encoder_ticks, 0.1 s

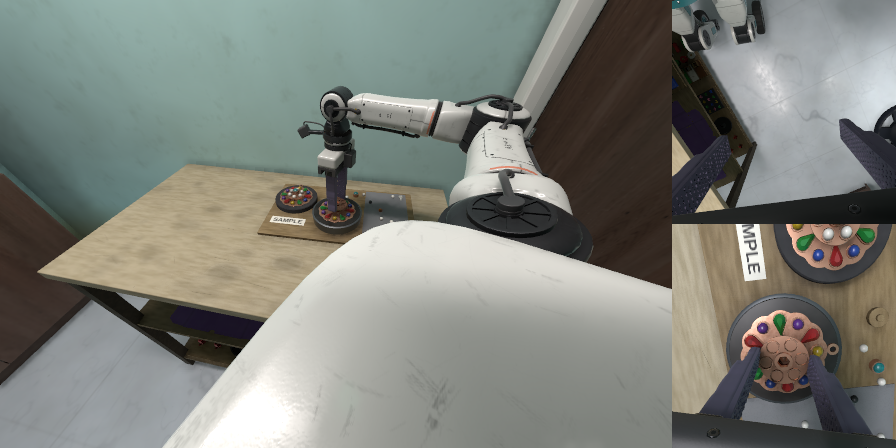R joints 75 91 -74 98 -89 92 1, 365 -537 85, 0 0 -100, 9 -100 0, 56. L joints -23 147 49 66 136 -115 23, 417 308 455, 0 0 -100, 0 100 0, 128. Torso joints 329. Base. Head -61 43. Camera 110 -72 484, 36 -64 -68, -87 -49 0
2906,3083,1207,3157,1030,3089,2062,56,1786,3715,2605,2804,3597,740,2311,128,329,0,0,2048,1355,2536

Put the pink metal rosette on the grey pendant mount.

2898,3084,1202,3158,1028,3076,2056,53,1786,3715,2605,2804,3597,740,2311,128,329,0,0,2048,1355,2536
